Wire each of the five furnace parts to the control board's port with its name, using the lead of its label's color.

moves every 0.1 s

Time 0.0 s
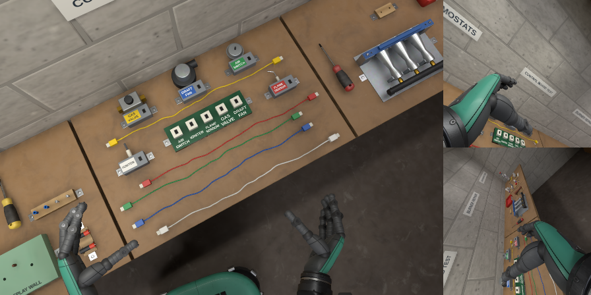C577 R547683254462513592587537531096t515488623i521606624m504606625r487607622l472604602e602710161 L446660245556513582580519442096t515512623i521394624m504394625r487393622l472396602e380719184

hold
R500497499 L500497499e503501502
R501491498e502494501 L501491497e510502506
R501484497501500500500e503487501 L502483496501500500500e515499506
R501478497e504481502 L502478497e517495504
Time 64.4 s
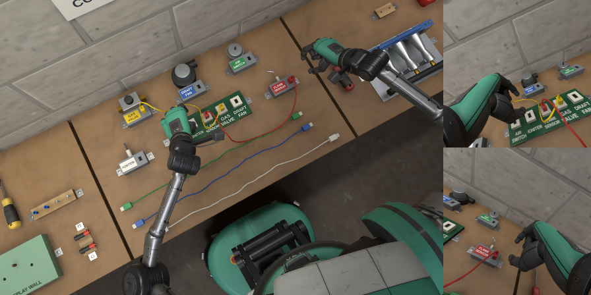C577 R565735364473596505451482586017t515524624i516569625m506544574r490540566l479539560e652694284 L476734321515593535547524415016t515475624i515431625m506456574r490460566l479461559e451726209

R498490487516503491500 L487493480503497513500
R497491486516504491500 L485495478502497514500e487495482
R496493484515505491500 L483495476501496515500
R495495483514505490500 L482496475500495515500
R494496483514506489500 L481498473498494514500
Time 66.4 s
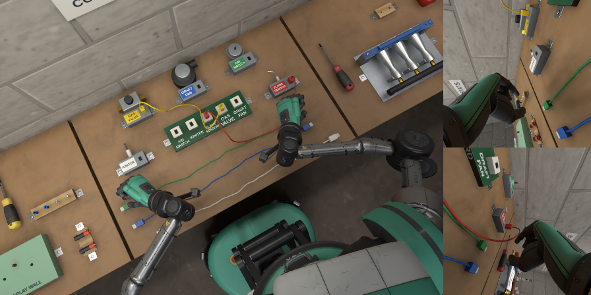C577 R559747333567562542452493587017t515524624i516569625m506544574r490540566l479539560e625718293 L430748263433567469548508413016t515475624i515431625m506456574r490460566l479461559e436714181

R500526494494500493500e493506499 L489527487488499505500
R500526496495500497500e496505499 L493527491491499504500
R500522498497500499500 L496523495
R500518499 L498517498498500500500
R500509500 L499509499
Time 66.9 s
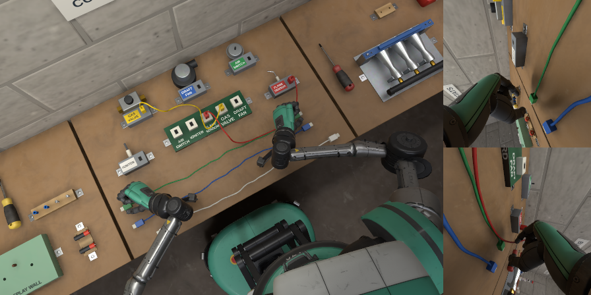C577 R559758331570560538452501588017t515524624i515569625m506544574r490540566l479539560e622721292 L427759260430560461549500413016t515475624i515431625m506456574r490460566l479461559e438717180

hold
hold
hold
R504500498 L500501500
R508500497500501500500 L500503500
R509502497 L500505500
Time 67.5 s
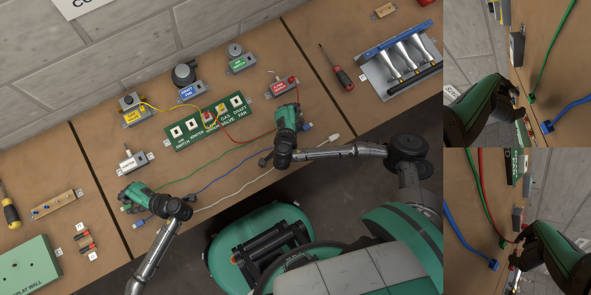C577 R561759331570560538452500588018t515524624i515569625m506544574r490540566l479539560e624721291 L427760260430560461549500413016t515475624i515431625m506456574r490460566l479461559e438717180

R508504498 L500506500
R505507500 L500508500500501500500
R501510501 L500509500e499498500
R496511502 L500509500e500499500
R493510503 L500508500
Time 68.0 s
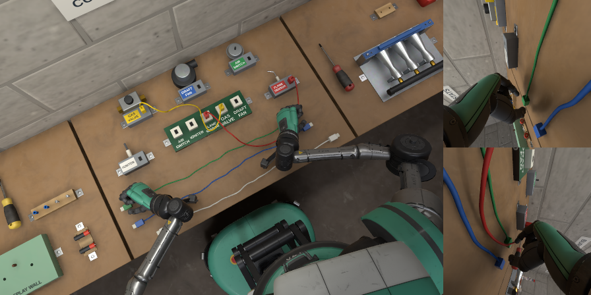C577 R562763331570560538452500588018t515524624i515570625m506544574r490540566l479539560e625722290 L427765260430560462548500412016t515475624i515431625m506456574r490460566l479461559e438718180

R493509503i499500500 L500508500
R494509501t500502500i499498500 L500507500t500497500i500502500
R496507500t500504500i500496500 L500505500t500495500i500504500
R498504500i500495500 L500503500t500495500i500504500
R499501500t500503500i500495500 Lt500496500i500505500
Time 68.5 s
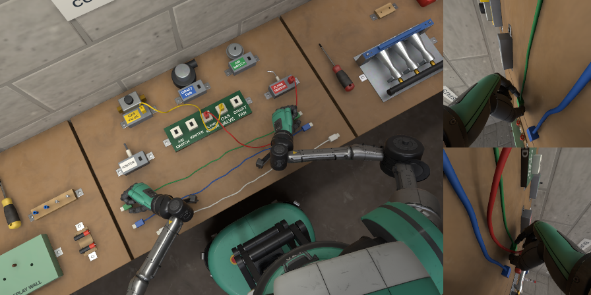C577 R560767332570560538452500588013t515527624i515566625m506544574r490540566l479539560e622724290 L427768260430560462548500412011t515471624i515434625m506457574r490460566l479461559e439719181

Rt500503500i500495500 Lt500496500i500505500
Ri501495500 Lt500496500i500505500
Rt500503500i501495500 Lt500496500i500505500
Rt500503500i501495500 Lt500498499i500503499
Rt499500500i500498499 Lt501492497i501508497m500500498r500500498l500500499
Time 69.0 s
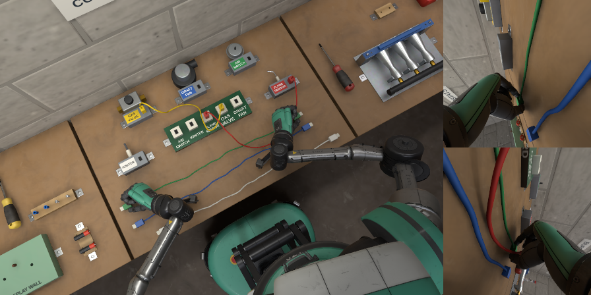C577 R559767332570560538452500588007t515530624i516561626m506544574r490540566l479539560e622724290 L427768260430560462548500412006t515469625i515438626m506457574r490460566l479461559e439719180

Rt500505499i500494498m500500499r500500499l500500499 Lt501487495i502513495m500500497r500500497l500500497
Rt501511497i502489496m500500497r500500497l501500497 Lt501486496m500500497l501500497
Rt502514496i502487496 Li502513496m500500497r500500497
Rm500500497r500500497l501501497 Lm500500497r500500497l501499498
Rt501511497i501490497 Lm500500497l501500498
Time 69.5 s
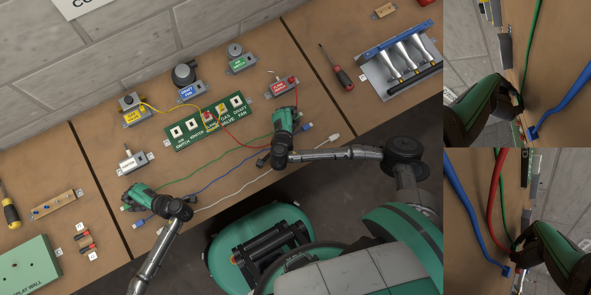C577 R559767332570560538452500588006t515531624i516559625m506544571r490540563l479539557e622724290 L427768260430560462548500412004t515467624i516440625m506456570r490460562l479460556e439719180

Rt500503499i501497499m500500501r500500501l500500501 Lm500500497r500500497l500500498
Rt500499500i501501500 Lt502487496m500500497l500500498
Rt500498500i500501500
Rt500498500i500502500 Lm500500497r500499498l500499498
Rt500497500i499502500
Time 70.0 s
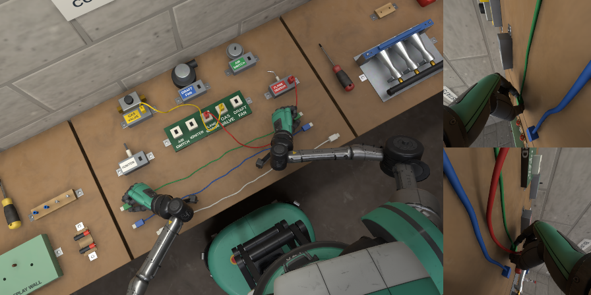C577 R559767332570560538452500588009t515528624i516561625m506544572r490540564l479539558e622724290 L427768260430560462548500412005t515468624i516440625m506456565r490459558l479460552e439719180

Rt500495500i500507500
Ri499507500m500500501r500500501l500500501 Lm500499498r500499498l500499499
Rt500498500m500500502r500500502
Ri499503500l500500501
Rl500500501 Lr499498499
hold
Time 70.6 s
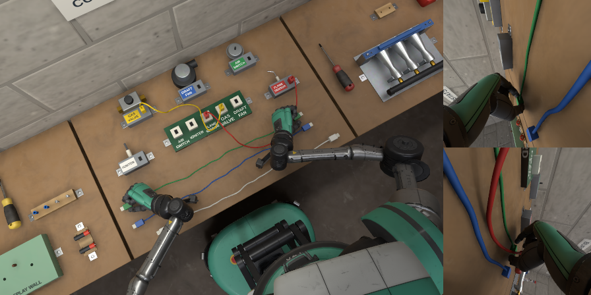C577 R559767332570560538452500588017t515524624i515569626m506544574r490540566l479539559e622724290 L427768260430560462548500412005t515468624i516440625m506455563r490457556l478458551e439719180

R500498499
R500493499
R499487499
R498480498
R497475496
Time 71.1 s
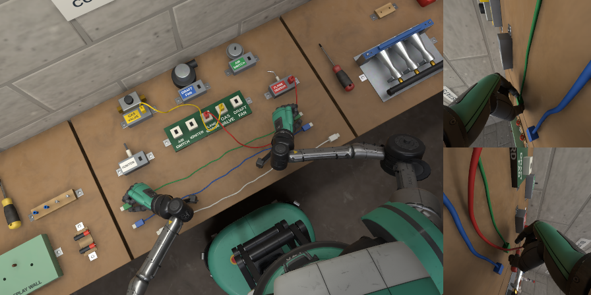C577 R559760331570560538452500588017t515524624i515569626m506544574r490540566l478539559e622723291 L427768260430560462548500412005t515468624i516440625m506455563r489457556l478458551e439719180

R497474490
R498477484
R502487481e501522482
R509497482e506533469
R514504483e511525471
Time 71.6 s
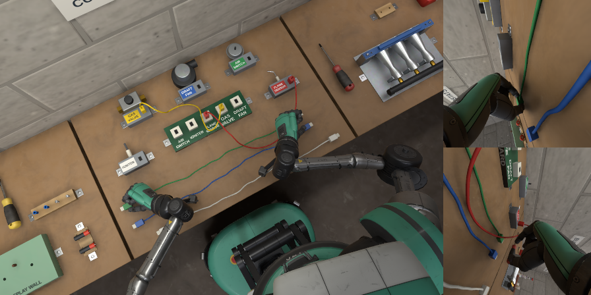C577 R561753323570561538452500588017t515524624i515569626m506544574r490540566l478539559e623729285 L427768260430560462548500412005t515468624i516440625m506455563r489457556l478458551e439719180

R514505486e512511482
R512507489
R510507492
R506504495
R503502497
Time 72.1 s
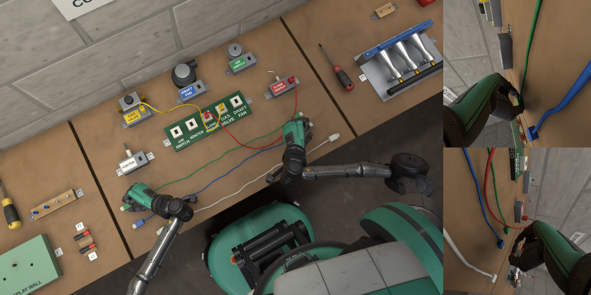C577 R566756318570560538453500588017t515524624i515569626m506544574r490540566l478539559e629732279 L427768260430560462548500412005t515468624i516440625m506455563r489457556l478458551e439719180

hold
R500500500
hold
R503503500
R507508500500498500500
R508512503
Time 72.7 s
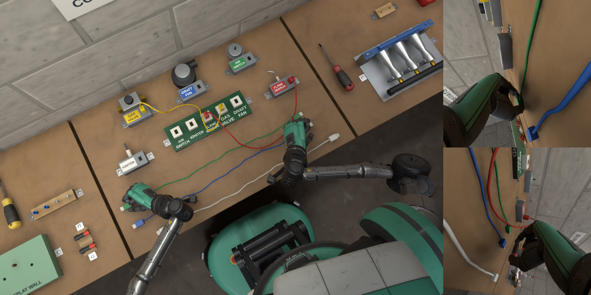C577 R567758318570560538452500588017t515524624i515569626m506544574r490540566l478539559e631731278 L427768260430560462548500412005t515468624i516440625m506455563r489457556l478458551e439719180

R507514509501498500500
R502512515501497500500
R496508520500496500500
R490503522
R486501522
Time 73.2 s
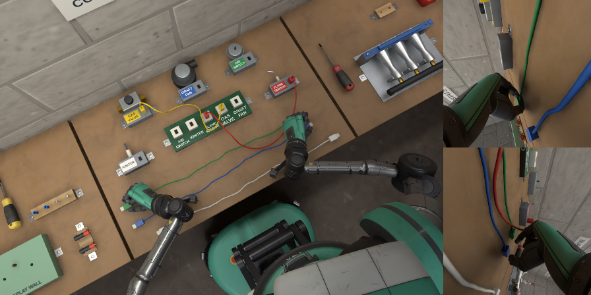C577 R567763326568560542448500585017t515524624i515569626m506544574r490540566l478539559e632730279 L427768260430560462548500412005t515468624i516440625m506455563r489457556l478458551e439719180

R486500518
R488502512
R490505505
R493508499i500499500
R495508496t500504500i500494500
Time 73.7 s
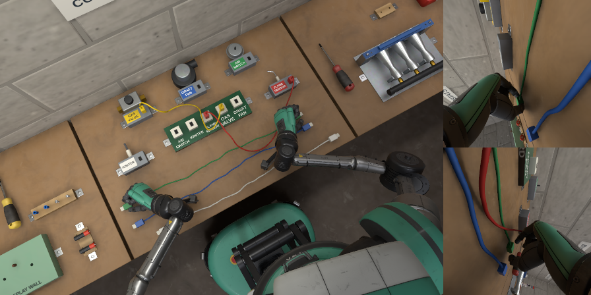C577 R561765332568560542448500585017t515524624i515569626m506544574r490540566l478539559e625732280 L427768260430560462548500412005t515468624i516440625m506455563r489457556l478458551e439719180

R497506497
R499504499t500504500i500494500
Rt500504500i501494500
Ri501494500
R500500499t500503500i501494500
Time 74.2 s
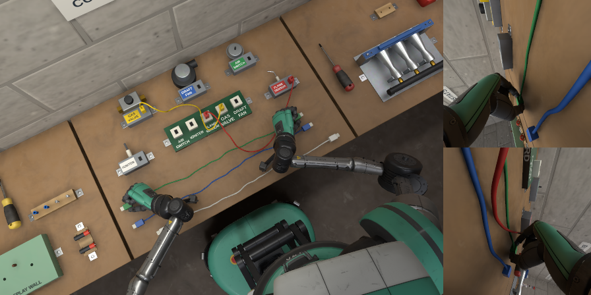C577 R560767331568560542448500585008t515530624i516561626m506544574r490540566l478539559e625733280 L427768260430560462548500412005t515468624i516440625m506455563r489457556l478458551e439719180

Ri500495499
Rt501509498i502490497m500500499r500500499l500500499
Rt501515496i503484494m500500497r500500497l501500497
Rt501516495i503484494
Ri502484494m500500497r500500497l501501497
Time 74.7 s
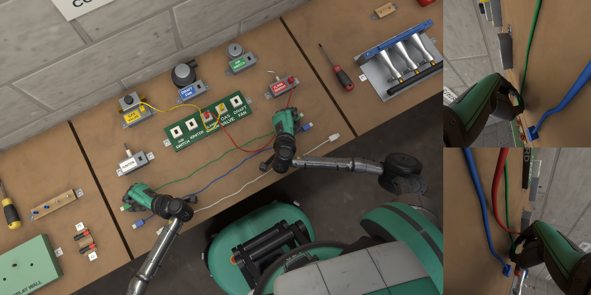C577 R560767331568560542448500585006t515530624i516558626m506544571r490540563l479539557e625733280 L427768260430560462548500412005t515468624i516440625m506455563r489457556l478458551e439719180

Rm500500497r500500497l501501497
Rm500500497
R502496496t502516496i503483494m500500497r500500497l500500498 L502496496t501486496i502514495
R505489490 L506490490
R511483480t502517495m500500497r500501497l500500498 L511484480
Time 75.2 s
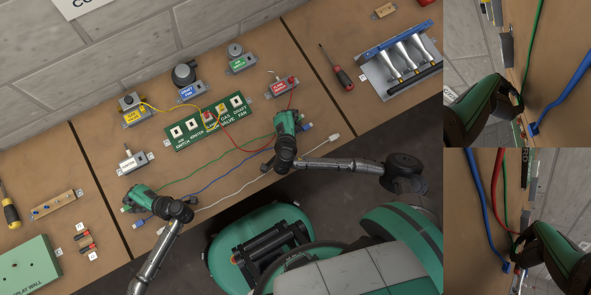C577 R561765329568560542447500585006t515530625i516558626m507544567r491540559l479540554e626733279 L428766258430560462548500412005t515467624i516440625m506455563r489457556l478458551e438718179

R516480470e517492497 L516480470
R520479463501500500500e520491496 L520478463
R522478459t502518495i503482493m500500497r499501499l500501499e521491494 L522478459
R517470467502500501500e514501487 L519471467
R508459481504500502500e503517475 L511460482500499500500
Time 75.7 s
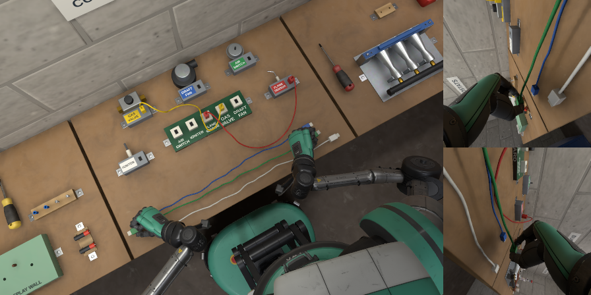C577 R570753311567560544447497585006t515531625i516558626m507544563r490541557l479541552e636730276 L438754240430561463548501412005t515467624i516440625m506455563r489457556l478458551e436709168

R498456501505501502500m500501499r500501499l500501499e488528473 L503457502501499497500
R490458519506501502500e475525485 L497458519503499493500
R484466530505501505500e473515501 L495465529506500489500
R481475535503500509500 L495472534508500486500
R480481536500499513500 L496479536509500484500
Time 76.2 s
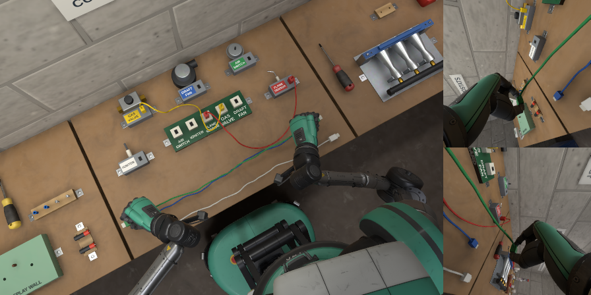C577 R565734320561563548448486585006t515531625i516558626m507545562r490542556l478542551e626739271 L437735250440573467548500412005t515467624i516440625m506455563r489457556l478458551e433705172

R481485535498497516500 L498485536509500483500
R481488535496497517500 L500489535509500484500
R482491536495497518500 L501492534509500484500
R482494536494496518500 L502494534509500485500e501505516
R483496535494496518500 L504495533509501485500
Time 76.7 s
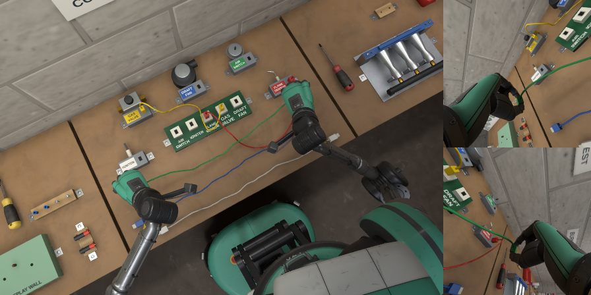C577 R554729339537582544450478584006t515531625i516558626m507545562r490542556l478542551e616740275 L438730269465592480549500413005t515467624i516440625m506455563r489457556l478458551e434708182

R484497534494496518500 L505497531509501485500
R485498533493496517500 L506498530509500485500
R485499533492496517500 L507499529509500486500
R486500533491496517500 L508500529509500486500
R487501532491496516500 L508501528508500486500
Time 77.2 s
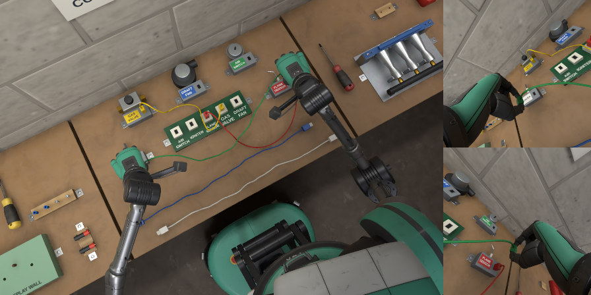C577 R544729356507594532451475584006t515531625i516558626m507545562r490542556l478542551e607739279 L443729286492600495548500412005t515467624i516440625m506455563r489457556l478458551e436713190

R488501531490496516500 L509502527508500486500
R488503530490496516500r500501500 L510503525508500486500
R489505530489497515500 L510505524508500486500
R489507529488497514500 L509506523508500486500
R490508527488497514500 L509508521508500487500
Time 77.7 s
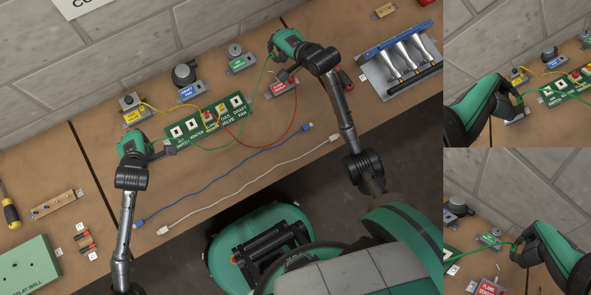C577 R537731371480597512451480585006t515531625i516558626m507545562r490543556l478542551e599734286 L449731300518598509548500412005t515467624i516440625m506455563r489457556l478458551e440718197

R491510525488498514500 L509510519508500487500
R493512523487498513500 L508512518507500487500
R493515521486499513500 L507515516507500487500
R493518519486499513500 L507518515508500488500
R493521515486500512500 L508520513507500488500
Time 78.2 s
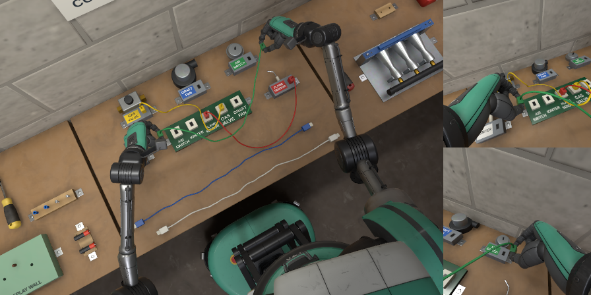C577 R531738382457589487452490587006t515531625i516558626m507545562r490543556l478542551e591725293 L454739310540589522548500412005t515467624i516440625m506455563r489457556l478458551e445725198

R492522511487500511500 L508521512507500488500
R491523506490500508500 L510523511505500491500
R489523502493500504500 L512524510503499494500
R489520499496501501500 L512520508502499497500
R489515496498501500500 L511515507
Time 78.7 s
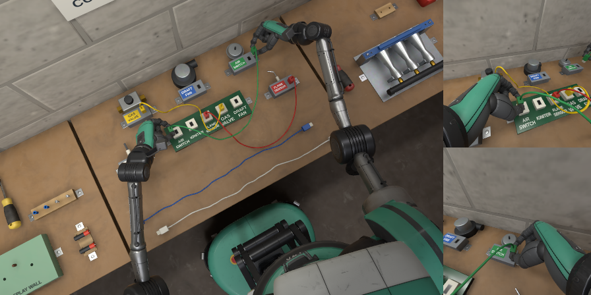C577 R525749384447580472452499588006t515531625i516558626m507545562r490543556l478542551e587718297 L460750316553580528548500412005t515467624i516440625m506455563r489457556l478458551e451732198

R493510496 L507509504
R497504498 L504503501
Lt502485495
hold
hold
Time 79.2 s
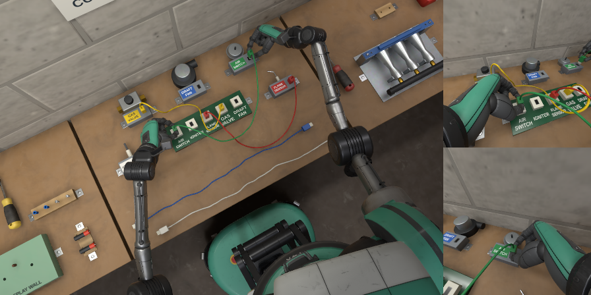C577 R523752383447580471452500588006t515531625i516558626m507545562r490543556l478542551e586719296 L462752317553580529548500412005t515467624i516440625m506455563r489457556l478458551e453733199

L500500500
R500502501 L500502500
R500504501499501501500 L500504501499500499500
R499503501 L499505501
R499503501499501501500 L499504500500499499500
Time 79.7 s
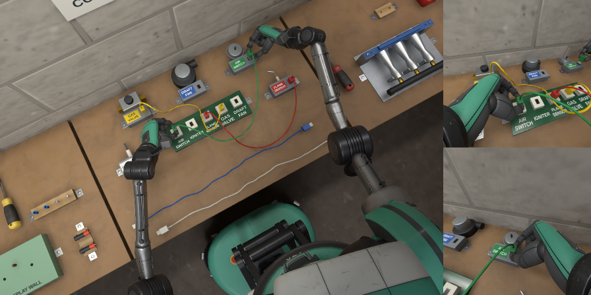C577 R523753384446579471453500588006t515531625i516558626m507545562r490543556l478542551e585719297 L462754318553580528548499412005t515467624i516440625m506455563r489457556l478458551e453733199

R500503500 L500503499
R500503499 L500503500
R500503499 L500503500
R500505500 L500504500
R500506500 L500505500
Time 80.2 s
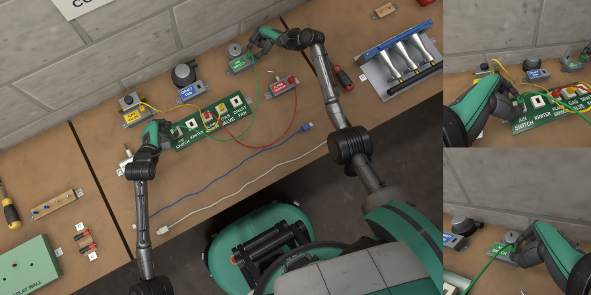C577 R523755384446579471454500589006t515531625i516558626m507545562r490543556l478542551e585719297 L462756318554579529549499413005t515467624i516440625m506455563r489457556l478458551e453734199

R500506500 L500506500
R500507500 L501508500
R500508500 L501509500
hold
hold
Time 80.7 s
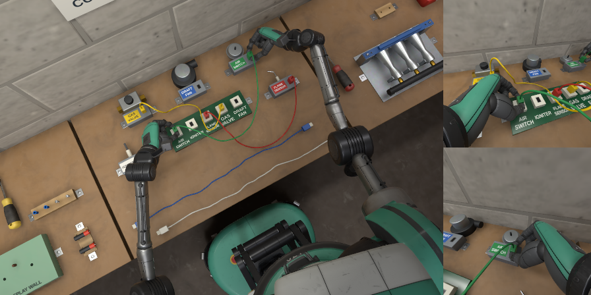C577 R523756384445579472454500589006t516530625i516558626m507545562r490543556l478542551e585718297 L462757318553579530549500413004t517467624i516440625m506455563r489457556l478458551e454734199

hold
R500504500t500509497i501491497 L500504500t500493498i501508498
R500502500t500501500i500499500 L500502500t499500500i500501500
R499501500t500499500i500501500 L500501501t500501500i500499500
Rt500499500i500502500 Lt500501500i500498500
R500500499t500498500i500502500 L501500500t500502500i500498500
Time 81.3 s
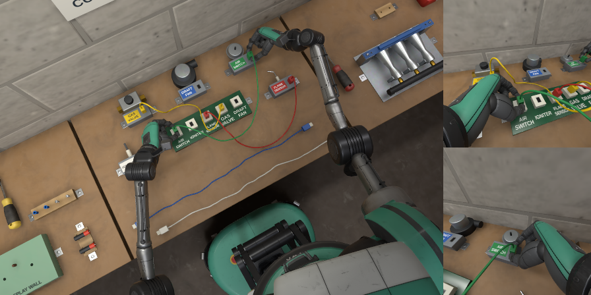C577 R523756384446579471454500589009t516528625i516559626m507545562r490543556l478542551e585718297 L462757318553579529549499413008t516469624i515438626m506455563r489457556l478458551e454734199

R500497499501500498500t500498500i500503500 L501497500499500502500t500502500i500497500
R499492499503500494500t500495499i499508499m500499504r500499502l500499503 L501492501497501506500t500503500
R498488498506499490500t500497499i499507499m500500505r500498506 L502488501495501510500i500497500m500502503r500502504l500501502
R498487497507499488500t499500500i499504500m500499504r500499505l501498506 L503487502494501512500t499502500m500501504r500501503l501502505
R498488497507499487500t499505500i500496500m499499509r500499508l501498507 L503488502494501513500t499497500i500503500m500501511r500502510l501502508
